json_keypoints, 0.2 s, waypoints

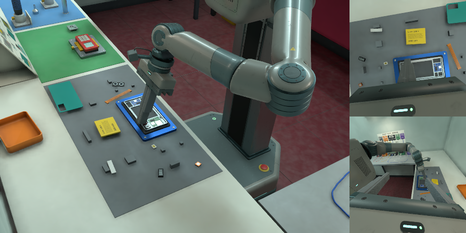R 468 -100 341, -21 91 -37, 96 11 -27, 128. L 557 246 35, 31 0 -95, 0 -100 0, 0. Base. Camera 934 1023 754, -41 -66 -63, -86 51 4
{"right": {"points": [493.5, -208.6, 385.5, 397.5, -108.1, 361.4, 539.0, -91.6, 321.4]}, "left": {"points": [519.4, 245.2, 148.8, 557.2, 235.5, 34.9, 557.2, 255.5, 34.9]}, "base": [0.0, 0.0, 0.000]}

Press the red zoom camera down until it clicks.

{"right": {"points": [493.4, -208.9, 385.4, 397.4, -108.5, 361.3, 539.0, -91.9, 321.4]}, "left": {"points": [519.9, 245.8, 135.0, 557.2, 235.5, 20.9, 557.2, 255.5, 20.9]}, "base": [-0.2, 0.4, 0.001]}
